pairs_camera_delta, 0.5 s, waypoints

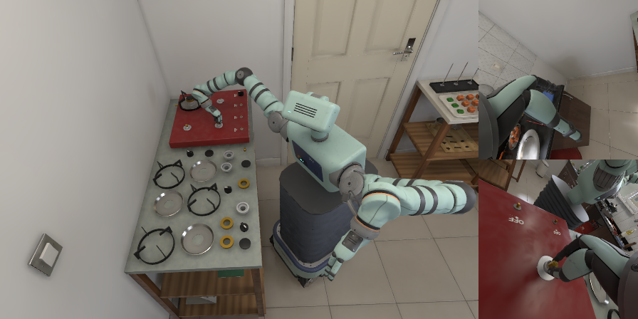R -123 -217 1627, 10 67 74, 74 45 -51, 2, tips 12 29 104, 14 50 105, 6 37 53. L 260 263 725, 9 68 73, 70 -57 43, 81, tips 13 10 103, 18 -89 104, 3 -90 105. Base. Camera 1118, -9 -67 -73

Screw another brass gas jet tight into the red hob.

R: position x=+0 y=-1 z=+1 rotation rx=+5.4 ry=+39.8 rz=+43.9 grip=-2 thumb thumb_x=+3 thumb_y=+12 thumb_z=-4 index index_x=+1 index_y=-10 index_z=-4 middle middle_x=+0 middle_y=+0 middle_z=+0 | L: position x=+0 y=+0 z=+0 | base forward=+0 left=+0 turn_left=+0.0
